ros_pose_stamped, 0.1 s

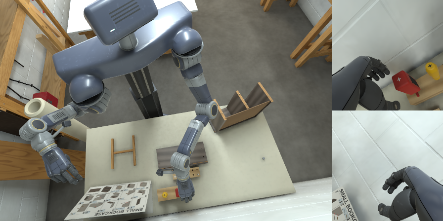R 298 -413 1334, 52 -1 -86, 82 27 50, 30, tips 15 24 124, 23 69 125, 6 69 126, -10 40 66, -21 39 59. L 536 -67 1038, 0 0 -100, -96 29 0, 62, tips 15 -9 124, 21 -85 126, 4 -86 125, -12 -86 122, -28 -88 109. Base. Camera 518 -63 2031, -39 12 -91, 46 89 -8
right_pose: {position: {x: 0.2976, y: -0.4126, z: 1.3340}, orientation: {x: 0.582, y: 0.768, z: 0.159, w: 0.216}}
right_gripper: {position: 0.0297}
right_thumb: {thumb_x: 0.0151, thumb_y: 0.0245, thumb_z: 0.1244}
right_index: {index_x: 0.0234, index_y: 0.0692, index_z: 0.1254}
right_middle: {middle_x: 0.0062, middle_y: 0.0691, middle_z: 0.1255}
right_ring: {ring_x: -0.0099, ring_y: 0.0398, ring_z: 0.0657}
right_little: {little_x: -0.0213, little_y: 0.0388, little_z: 0.0595}
left_pose: {position: {x: 0.5361, y: -0.0673, z: 1.0380}, orientation: {x: -0.594, y: 0.805, z: 0.001, w: 0.000}}
left_gripper: {position: 0.0619}
left_thumb: {thumb_x: 0.0147, thumb_y: -0.0086, thumb_z: 0.1245}
left_index: {index_x: 0.0206, index_y: -0.0854, index_z: 0.1256}
left_middle: {middle_x: 0.0040, middle_y: -0.0855, middle_z: 0.1255}
left_ring: {ring_x: -0.0124, ring_y: -0.0856, ring_z: 0.1220}
left_little: {little_x: -0.0276, little_y: -0.0877, little_z: 0.1095}
base: {forward: 0.0000, left: 0.0000, turn_left: 0.000}

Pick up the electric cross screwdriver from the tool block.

right_pose: {position: {x: 0.2974, y: -0.4125, z: 1.3340}, orientation: {x: 0.581, y: 0.768, z: 0.159, w: 0.216}}
right_gripper: {position: 0.0301}
right_thumb: {thumb_x: 0.0151, thumb_y: 0.0246, thumb_z: 0.1244}
right_middle: {middle_x: 0.0062, middle_y: 0.0692, middle_z: 0.1255}
right_ring: {ring_x: -0.0099, ring_y: 0.0399, ring_z: 0.0658}
right_little: {little_x: -0.0211, little_y: 0.0390, little_z: 0.0586}
left_pose: {position: {x: 0.5440, y: -0.0927, z: 1.0352}, orientation: {x: -0.590, y: 0.807, z: -0.002, w: 0.003}}
left_gripper: {position: 0.0618}
left_thumb: {thumb_x: 0.0149, thumb_y: -0.0087, thumb_z: 0.1245}
left_index: {index_x: 0.0206, index_y: -0.0856, index_z: 0.1256}
left_middle: {middle_x: 0.0040, middle_y: -0.0856, middle_z: 0.1255}
left_ring: {ring_x: -0.0125, ring_y: -0.0854, ring_z: 0.1220}
left_little: {little_x: -0.0276, little_y: -0.0876, little_z: 0.1097}
base: {forward: 0.0001, left: 0.0002, turn_left: 0.000}
